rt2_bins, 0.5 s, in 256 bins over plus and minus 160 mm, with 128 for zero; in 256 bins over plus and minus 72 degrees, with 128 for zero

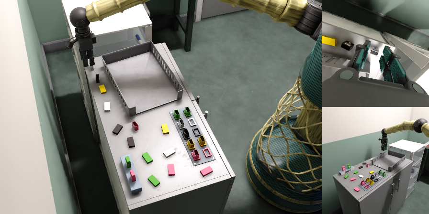R 836 -806 66, 1 -1 -100, -32 -95 0, 36. Base. Camera 1398 350 1264, -41 -47 -78, -77 64 2

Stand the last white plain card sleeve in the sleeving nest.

0 128 127 108 128 128 117 173 128 128 128
